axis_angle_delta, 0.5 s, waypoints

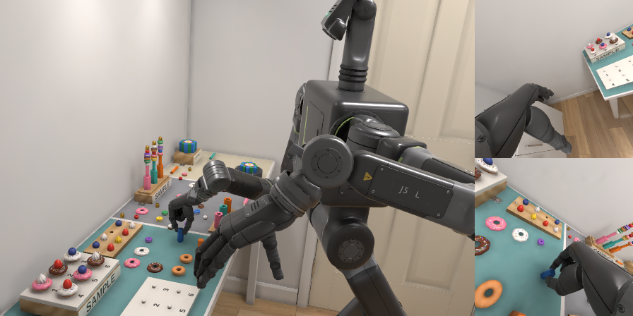R 388 -174 842, 0 0 -100, 87 -50 0, 4, tips 15 32 124, 16 58 125, 6 44 72, -10 40 64, -21 39 58. L 276 440 1112, 0 0 -100, -100 0 0, 96, tips 15 12 123, 21 -106 124, 4 -106 125, -13 -107 122, -28 -104 102. Base. Camera 353 1010 1503, -10 -94 -33, -99 8 7

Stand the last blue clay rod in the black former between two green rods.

right position: 0.0 0.0 0.8; gripper: 0.0; thumb: 0.1 1.0 -0.2; index: 0.1 -0.7 -0.3; middle: 0.0 0.0 -0.6; ring: 0.0 0.0 -0.6; little: 0.1 0.1 -0.4
left position: 0.0 0.0 0.0
base: 0.0 0.0 0.0
